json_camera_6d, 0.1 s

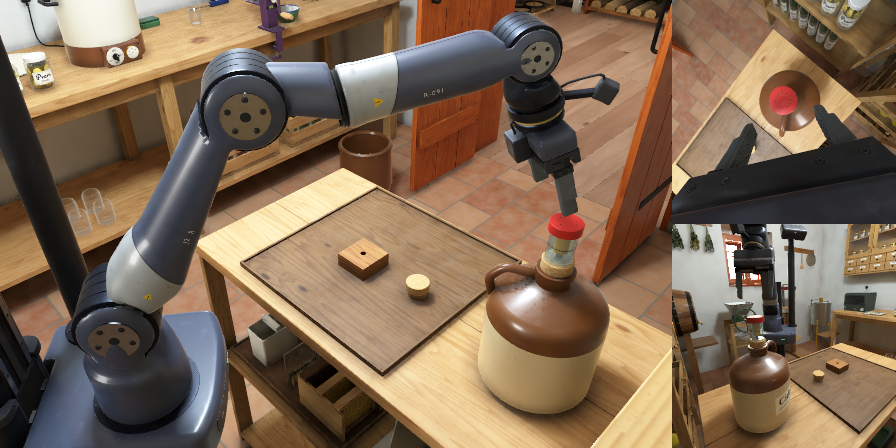R 308 -50 828, 38 72 59, 15 58 -80, 80. Base. Camera 855, -4 -81 -58
{"arm": {"position": [0.308, -0.050, 0.828], "rotation": [0.914, -0.391, -0.111, 0.150, 0.578, -0.802], "gripper": 0.080}, "base": [0.000, 0.000, 0.000]}

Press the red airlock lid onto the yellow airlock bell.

{"arm": {"position": [0.296, -0.053, 0.824], "rotation": [0.914, -0.390, -0.110, 0.150, 0.578, -0.802], "gripper": 0.080}, "base": [0.000, 0.000, 0.000]}
